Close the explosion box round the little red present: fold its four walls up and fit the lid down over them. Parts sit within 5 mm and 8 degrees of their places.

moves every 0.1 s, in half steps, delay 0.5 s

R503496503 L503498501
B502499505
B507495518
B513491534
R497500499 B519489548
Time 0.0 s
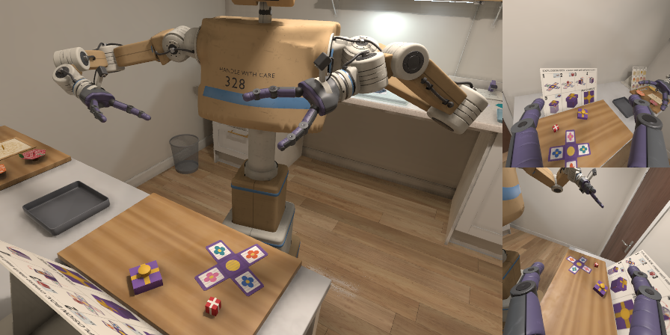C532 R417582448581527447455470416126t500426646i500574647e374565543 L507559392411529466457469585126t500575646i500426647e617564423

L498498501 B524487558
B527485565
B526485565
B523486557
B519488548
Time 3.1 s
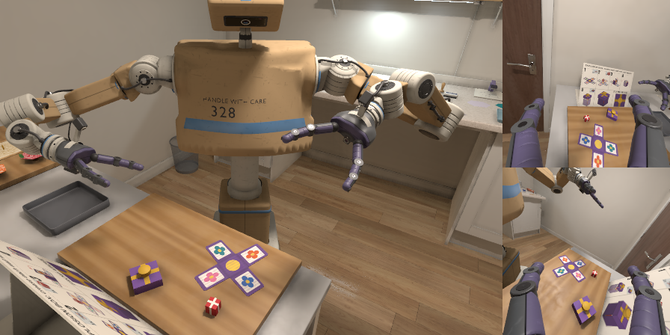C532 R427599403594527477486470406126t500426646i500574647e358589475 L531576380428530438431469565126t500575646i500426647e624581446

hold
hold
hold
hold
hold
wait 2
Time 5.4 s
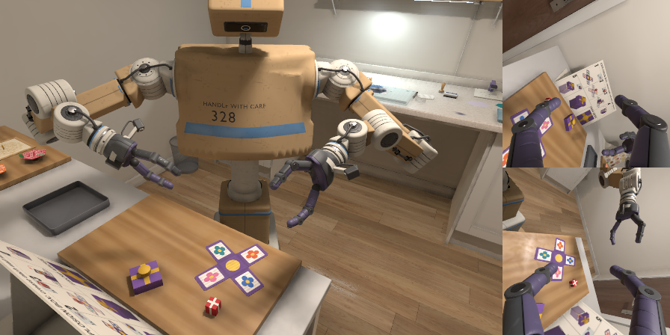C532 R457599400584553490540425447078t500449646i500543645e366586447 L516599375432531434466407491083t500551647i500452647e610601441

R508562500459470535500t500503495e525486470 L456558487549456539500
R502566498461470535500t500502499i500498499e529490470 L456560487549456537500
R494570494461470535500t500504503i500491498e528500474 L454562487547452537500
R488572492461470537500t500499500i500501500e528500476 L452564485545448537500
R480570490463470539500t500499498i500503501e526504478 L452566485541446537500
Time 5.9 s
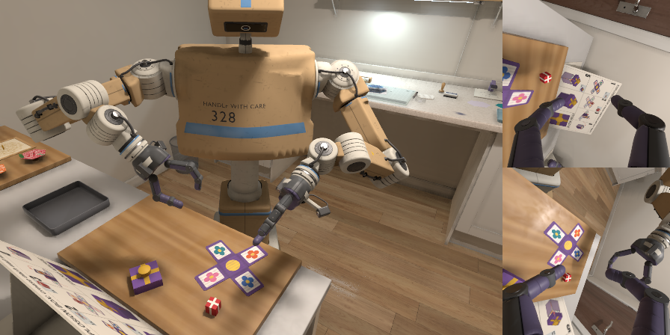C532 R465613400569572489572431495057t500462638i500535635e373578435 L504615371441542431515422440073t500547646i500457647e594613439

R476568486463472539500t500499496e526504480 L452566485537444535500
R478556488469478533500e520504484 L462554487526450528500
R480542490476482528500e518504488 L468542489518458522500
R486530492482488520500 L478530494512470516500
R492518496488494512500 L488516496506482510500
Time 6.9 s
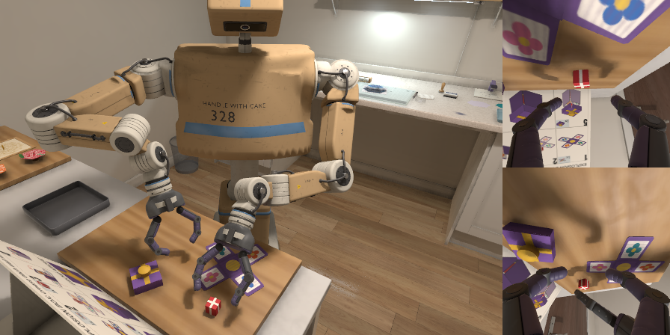C532 R457647394530588463581498559054t500465634i500535635e384578425 L482648363469562428591498459075t500546646i500454647e558621441

hold
R502496504 L502496504
R504494506 L502494504
hold
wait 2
L500510504t500489500i500512500
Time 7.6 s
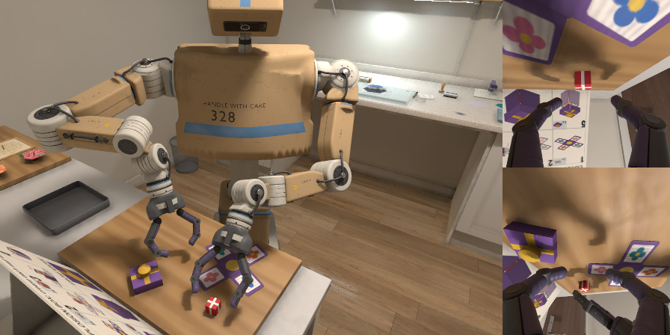C532 R457647394528588462580500560054t500465634i500535635e385579424 L482648363470562427592500462075t500546646i500454647e557621441

L498524506
L498530504t500488500i500512500
L500530502t500489500i500512500
L500522504t500489500i500512500
L502512504t500488500i500512500
L502504502t500488500i500513500
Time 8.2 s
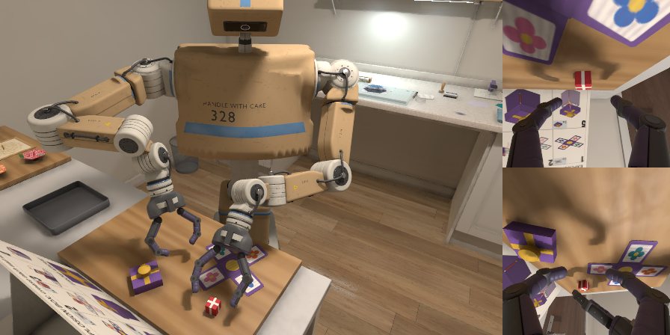C532 R457647394528588462580501560054t500465634i500535635e386579424 L482649363470562427592500462071t500544646i500456647e557621441

Lt500498500i500504499
Lt500496498i500509497
Lt500493497i500512495
Lt500491497i500512496
hold
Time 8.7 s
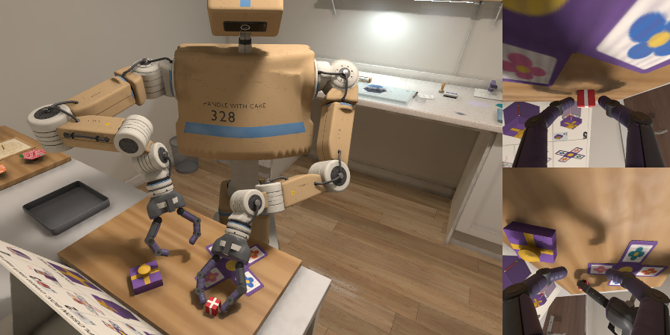C532 R457647394528588462580501560054t500465634i500535635e386579424 L481656363470562427592500462032t500525646i500476647e556622442

hold
L504472506500502500500
L506452514500506500500
L517456548502522500500
L529472583502540500500
L538480599500550502500e542558587
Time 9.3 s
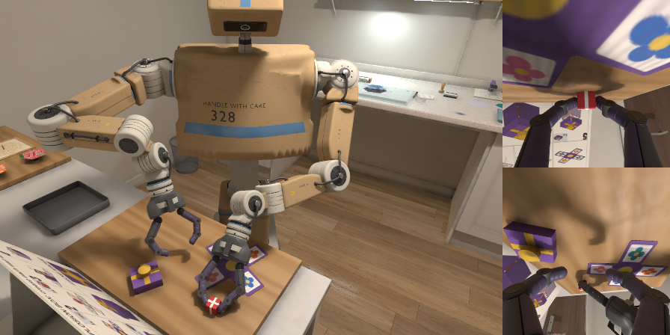C532 R457647394528588462580500560054t500465634i500535635e386579424 L481657363470562427592500462021t500520645i500482646e556622442

L538488599498550502500
L533502583498540500500
L525512566500534498500
L515518542502524500500
L512516528504514500500e508502508
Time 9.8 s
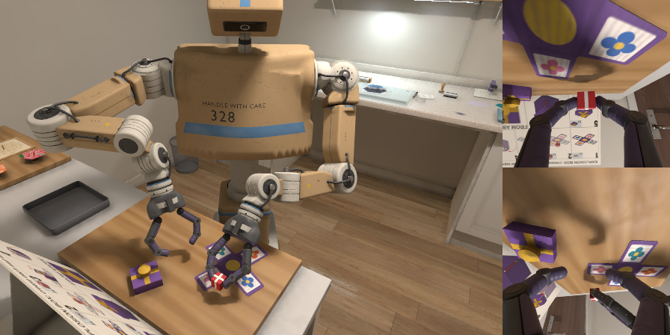C532 R457647394528588462580500560054t500465634i500535635e386579424 L484648376455562436582501443021t500520645i500482646e564627448

L506508516502508500500
hold
L500500504
L500498502502500500500
hold
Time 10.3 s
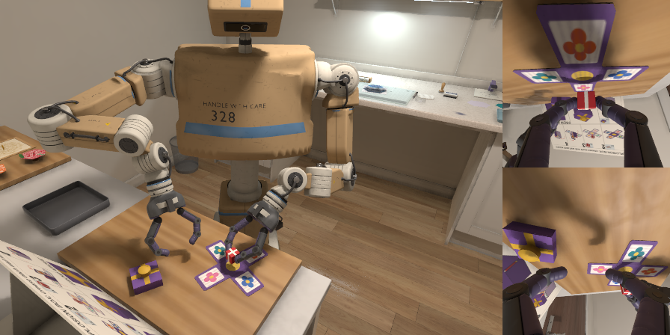C532 R457647394528588462580500560054t500465634i500535635e385579424 L491650394437562452561500420021t500520645i500482646e571635463

L502498502
hold
L500502502
L498508500498498500500
L498516500
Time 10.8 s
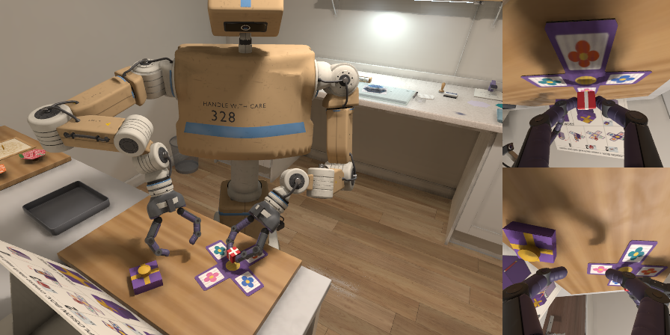C532 R457647394528588462580501560054t500465634i500535635e385579424 L491650395437562454559501420021t500520645i500482646e571634463

L500518502500496500500
L500516502
L502512502
L502508502
L502504502
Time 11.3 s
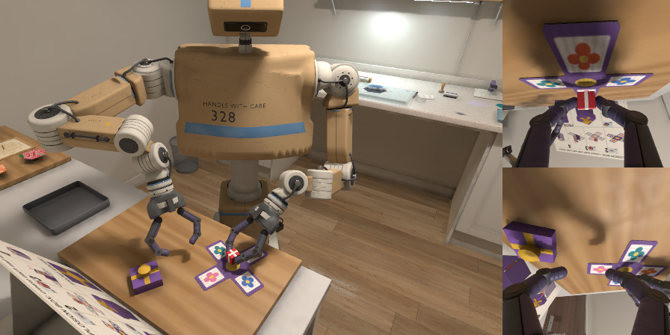C532 R457647394528588462580501560054t500465634i500535635e385579424 L491652395437562453560500420021t500520645i500482646e571635464

L502502502
hold
hold
Lt500494498i500508498
Lt500498499i500503499
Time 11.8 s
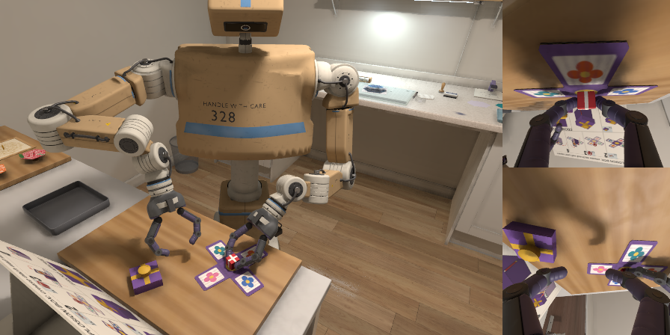C532 R457647394528588462580501560054t500465634i500535635e385579424 L491656395438562452561500421021t500520645i500482646e572636467

Lt500501500i500499500
Lt500503500i500497500
Lt500505500i500495500
Lt500515500i500484500
L500496502i500487500
Lt500508500
Lt500502501
hold
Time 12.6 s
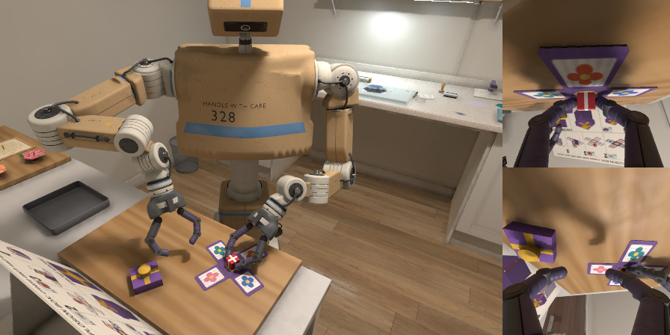C532 R457647394528588462580500560054t500465634i500535635e385579424 L491657395438562452561500421026t500522645i500479646e572636467

R504498500 L502494502
R522498494 L502478502
R542496487 L502462504502500498500
R560496479e557492467 L514462516508502490500e489482446
R568496475e567480463 L528468526514502480500e502456400
R566496475500502500500e565484469 L532476525516502476500e541412353
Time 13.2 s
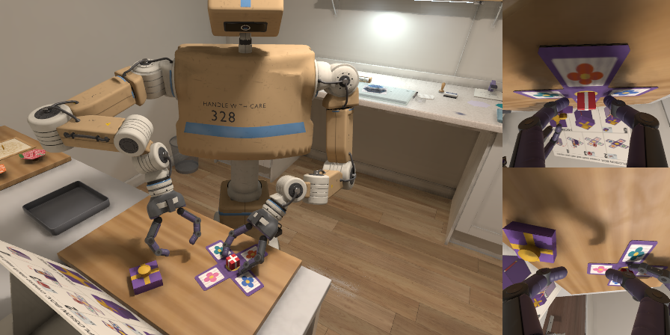C532 R457647394528588462580501560054t500465634i500535635e385579424 L491657394438562452561500421053t500535646i500466646e572636467

R562496477 L538492525520502474500e569368337
R558496481 L544508525522502472500e556356365
R562494479 L546510525522502472500e528366400
R572496473 L540506527522502472500e505386428
R583496469 L534502523518500476500e495412452
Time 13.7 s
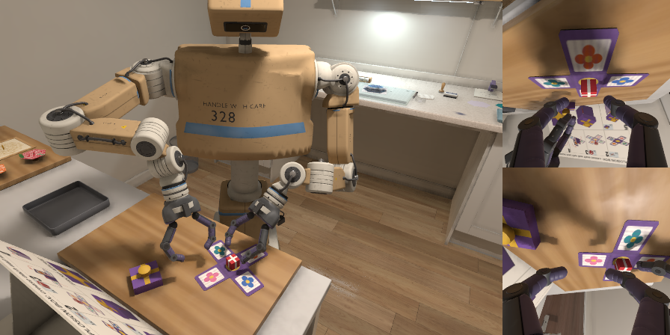C532 R469647389528588462580500560054t500465634i500535635e397577417 L493649398442568456561500420053t500535646i500465646e571631456

R587496469 L524500516514500482500e495440470
R572504475498500498500 L514500512508502490500e494468486
R550518483
R528526490 L500498504502500498500
R510524498e512528506
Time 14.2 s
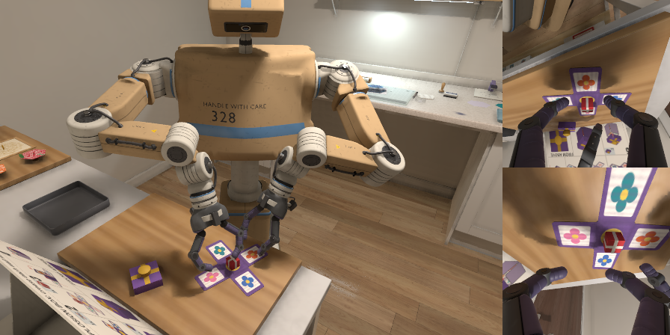C532 R487647382527589463580500560054t500465634i500535635e416576412 L503650405460586469560500420053t500535646i500465646e582599424

R500516502e500520504
hold
hold
R498498504
L500496502
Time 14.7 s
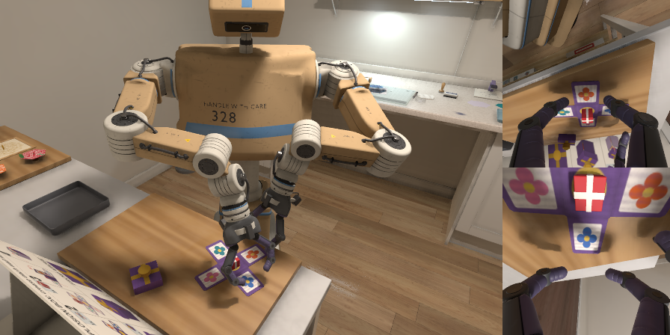C532 R504651375528588463580500560054t500465634i500535635e433578411 L507651407467591475560500420053t500535646i500465646e581591420

hold
hold
R496496502
L498496502
hold
hold
